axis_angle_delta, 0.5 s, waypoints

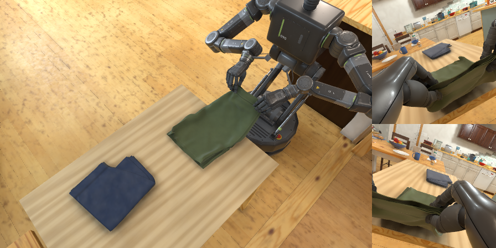R 474 -18 937, 44 32 -84, 90 -11 43, 0, tips 16 38 125, 22 52 126, 5 51 125, -12 47 122, -28 49 110. L 475 114 936, 35 -42 -84, -90 11 -43, 0, tips 15 -37 126, 21 -51 126, 2 -51 126, -13 -47 122, -28 -49 109. Base. Camera 1230 432 1965, -36 -39 -85, -73 69 -1

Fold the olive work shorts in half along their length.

right position: -0.4 0.2 1.1; rotation: 0.08 1.00 0.00 3.0; thumb: 0.5 4.5 -2.8; index: -0.5 -2.8 -1.5; middle: 0.0 -1.4 -0.8; ring: 0.0 0.0 0.0; little: 0.0 0.0 0.0
left position: -0.4 0.2 1.1; rotation: 0.13 0.99 -0.08 3.2; thumb: 0.7 -5.0 -2.9; index: -0.3 2.7 -1.4; middle: 0.3 1.4 -0.8; ring: 0.0 -0.1 0.0; little: 0.0 -0.1 0.0
base: 0.0 0.0 0.0
